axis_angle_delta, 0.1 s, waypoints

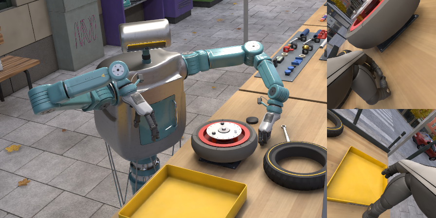R 447 -262 265, 0 0 -100, 100 0 0, 96, tips 15 -12 123, 21 106 124, 4 106 125. L 499 300 -4, 0 0 -100, -33 94 0, 5, tips 18 -32 106, 18 -60 108, 7 -44 67. Base. Camera 1616 -1013 1020, -73 52 -44, 61 79 -8

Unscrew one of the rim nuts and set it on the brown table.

right position: 0.1 -0.1 0.0; rotation: 0.40 -0.57 -0.72 0.1; thumb: 0.0 0.0 0.0; index: 0.0 0.0 0.0
left position: 0.0 0.0 0.1; gripper: 1.2; thumb: 0.0 0.4 0.1; index: -0.1 -0.6 0.0; middle: 0.0 0.0 0.4
base: 0.0 0.0 0.0
